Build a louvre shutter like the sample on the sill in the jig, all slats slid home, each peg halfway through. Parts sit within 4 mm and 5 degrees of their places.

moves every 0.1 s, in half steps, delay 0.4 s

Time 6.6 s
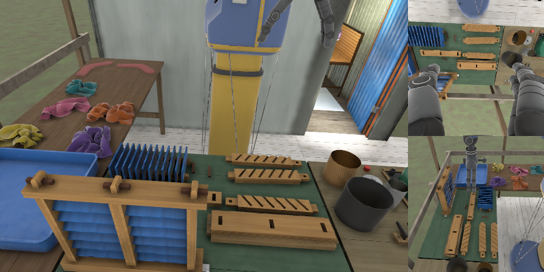C537 R570546432501600500600499493152t500408677i515590678m485590678e470437483

B498533504
B499523503
B499512502
hold
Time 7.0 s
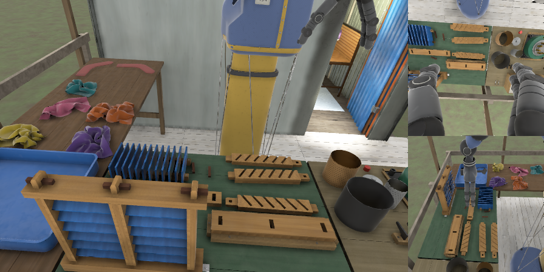C537 R598546432500600500600500495152t500408677i515590678m485590678e498437480

hold
hold
hold
hold
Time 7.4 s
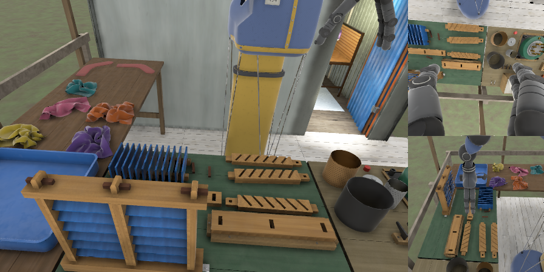C537 R608546432500600500600500496152t500408677i515590678m485590678e510437479

hold
hold
hold
hold
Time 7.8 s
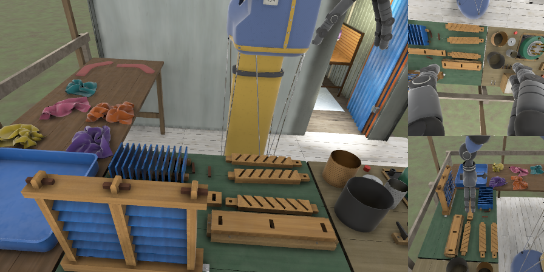C537 R606546432501600500600499496152t500408677i515590678m485590678e510437479

R490516499500490500500t500508500i500492500m500492500
R480536493500480500500t500512500i500488500m500488500
R468556488500472500500t500511500i500489500m500489500
R461566484500468500500t500509499i500490499m500490499
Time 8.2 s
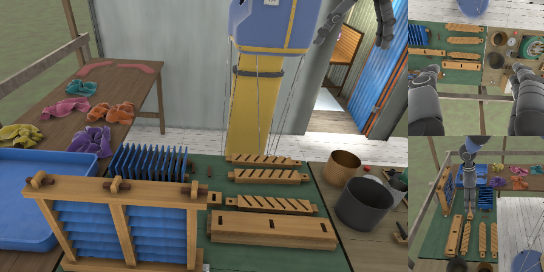C537 R607546432501600500600499496152t500408677i515590678m485590678e510437479

R456574483500464500500t500507500i500489500m500489500e473532485
R456578483500464500500t500506500i500489500m500489500e475532486
R455578485498464499500t500506500i500488500m500488500e473536485
R456580486497464500500t500507500i500489500m500489500
